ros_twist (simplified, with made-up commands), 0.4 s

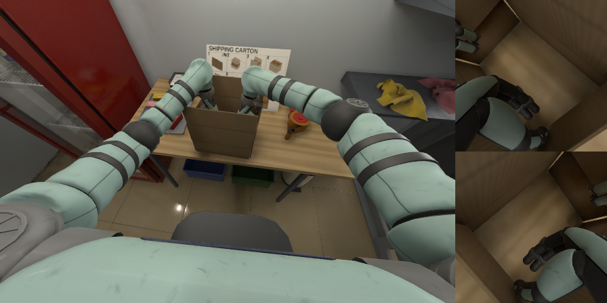R 526 -52 129, -5 -54 -84, 8 83 -55, 23, tips 12 25 103, 18 60 105, 4 61 105. L 549 152 134, 6 54 -84, 7 84 54, 21, tips 13 -27 103, 18 -60 106, 4 -61 106. Base. Camera 70 4 618, 54 5 -84, 9 -100 0

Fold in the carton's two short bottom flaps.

right_twist: {linear: {x: 0.014, y: 0.092, z: 0.047}, angular: {x: 0.50, y: -0.04, z: 0.00}}
right_gripper: {position: 0.041}
right_thumb: {thumb_x: 0.001, thumb_y: -0.011, thumb_z: 0.001}
right_index: {index_x: 0.000, index_y: 0.000, index_z: 0.000}
right_middle: {middle_x: 0.000, middle_y: 0.000, middle_z: 0.000}
left_twist: {linear: {x: -0.004, y: -0.086, z: 0.047}, angular: {x: -0.49, y: 0.05, z: -0.01}}
left_gripper: {position: 0.044}
left_thumb: {thumb_x: 0.000, thumb_y: 0.015, thumb_z: 0.000}
left_index: {index_x: 0.000, index_y: 0.000, index_z: 0.000}
left_middle: {middle_x: 0.000, middle_y: 0.000, middle_z: 0.000}
cmd_vel: {linear: {x: 0.000, y: 0.000}, angular: {z: 0.000}}
